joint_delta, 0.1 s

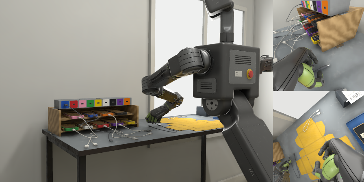R joints 108 79 -104 76 -54 78 -119, 472 -421 265, -3 91 -42, 55 -33 -77, 8, tips 17 31 107, 18 64 108, 7 43 74, -10 40 66, -22 39 59. L joints 70 0 -101 73 -142 105 -12, 538 24 24, 46 -2 -89, -13 -99 -4, 13, tips 17 -27 107, 17 -67 108, 6 -44 74, -10 -40 66, -22 -39 60. Torso joints 422. Base. Camera -751 1048 303, 82 -57 -5, -57 -82 1

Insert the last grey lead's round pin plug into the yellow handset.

R499500500499501499498501t500499500i500500500m500500500r500500500l500500500 L510519483523521479521503t500504499i501503499m500500499r500500499l500500499 T501 B500500500
